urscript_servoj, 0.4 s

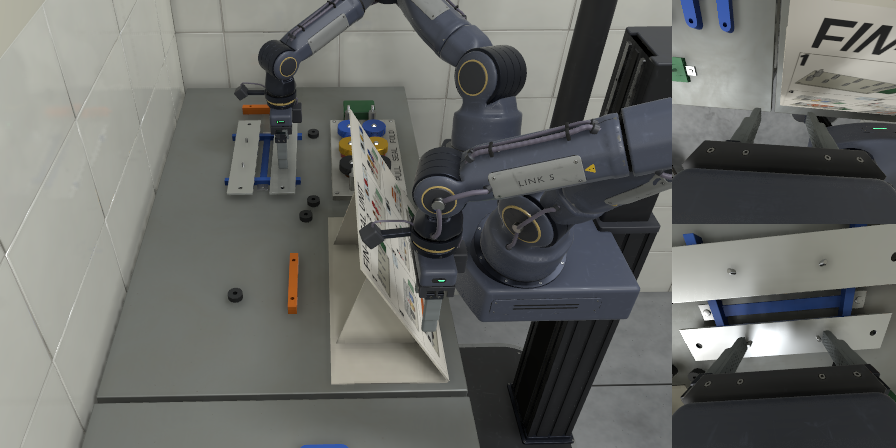R joints 49 57 56 96 -74 69 34, 486 -302 894, 0 0 -100, 0 -100 0, 110. L joints -48 -22 -55 132 -42 66 14, 252 327 1043, 0 0 -100, 0 -100 0, 65. Torso joints 580. Base. Camera 405 976 1759, -2 -76 -65, -100 3 0
servoj([0.8583, 0.9932, 0.9756, 1.6706, -1.2901, 1.2002, 0.6016]) # right
rq_move(0) # right
servoj([-0.8340, -0.3862, -0.9554, 2.3019, -0.7338, 1.1559, 0.2484]) # left
rq_move(105) # left
set_torso([0.580])
set_base([0.000, 0.000, 0.0000])

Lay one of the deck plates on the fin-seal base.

servoj([0.8591, 0.9942, 0.9735, 1.6722, -1.2907, 1.1983, 0.6020]) # right
rq_move(93) # right
set_base([0.000, 0.000, -0.0002])
